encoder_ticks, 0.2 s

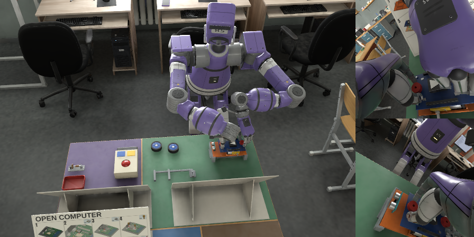R joints 111 13 -96 69 121 -100 -117, 451 -20 81, -1 0 -100, -99 12 1, 15, tips 15 25 124, 15 68 125, 6 43 73, -10 40 66. L joints 93 36 -80 128 36 -106 99, 452 83 82, 0 0 -100, -95 -30 0, 15, tips 15 -26 124, 16 -68 126, 7 -44 74, -10 -40 66. Torso joints 431. Base. Camera 1549 -325 1363, -71 5 -70, 8 100 -1
3316,2200,958,2831,3430,913,717,15,15,25,124,15,68,125,6,43,73,-10,40,66,3111,2458,1136,3505,2461,838,3170,15,15,-26,124,16,-68,126,7,-44,74,-10,-40,66,431,0,0,2048

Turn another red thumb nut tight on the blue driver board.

3318,2200,956,2832,3428,913,720,15,15,25,124,15,66,125,6,43,73,-10,40,66,3112,2455,1136,3502,2464,835,3168,15,15,-25,124,15,-67,126,7,-44,74,-10,-40,65,431,0,0,2048
